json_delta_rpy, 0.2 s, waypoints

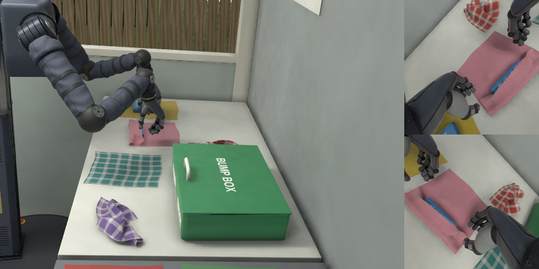R 456 -123 70, -38 6 -92, 92 15 -37, 27, tips 15 26 124, 21 68 125, 4 68 125, -12 68 122, -27 70 109. L 478 80 70, -38 6 -92, -88 28 38, 28, tips 15 -26 125, 21 -68 125, 4 -68 126, -12 -69 122, -27 -70 109. Base. Camera 187 -1924 832, 25 89 -39, 97 -23 8

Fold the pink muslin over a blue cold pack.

{"right": {"position": {"x": 0.9, "y": -0.5, "z": 10.9}, "rotation": {"roll": -0.6, "pitch": -3.9, "yaw": 0.0}, "grip": 0.28, "thumb": {"thumb_x": 0.0, "thumb_y": 0.1, "thumb_z": 0.0}, "middle": {"middle_x": 0.0, "middle_y": 0.2, "middle_z": 0.0}, "ring": {"ring_x": -0.2, "ring_y": -0.4, "ring_z": 0.0}, "little": {"little_x": -0.7, "little_y": 0.4, "little_z": 0.6}}, "left": {"position": {"x": 0.7, "y": 0.8, "z": 11.0}, "rotation": {"roll": -0.5, "pitch": -3.9, "yaw": 0.0}, "thumb": {"thumb_x": 0.0, "thumb_y": -0.1, "thumb_z": 0.0}, "index": {"index_x": 0.3, "index_y": 0.0, "index_z": -0.3}, "middle": {"middle_x": 0.0, "middle_y": -0.1, "middle_z": 0.0}, "ring": {"ring_x": 0.0, "ring_y": -0.1, "ring_z": 0.0}, "little": {"little_x": -0.2, "little_y": 0.0, "little_z": 0.1}}}
